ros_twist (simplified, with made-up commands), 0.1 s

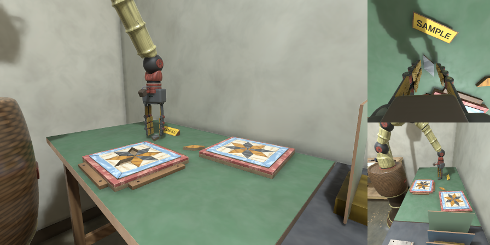R 622 118 857, 0 0 -100, 47 -88 0, 44. Camera 206 -588 1059, 62 76 -20, 77 -63 0

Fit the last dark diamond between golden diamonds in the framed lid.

twist: {linear: {x: 0.001, y: 0.002, z: -0.024}, angular: {x: 0.00, y: 0.00, z: 0.00}}
gripper: {position: 0.044}
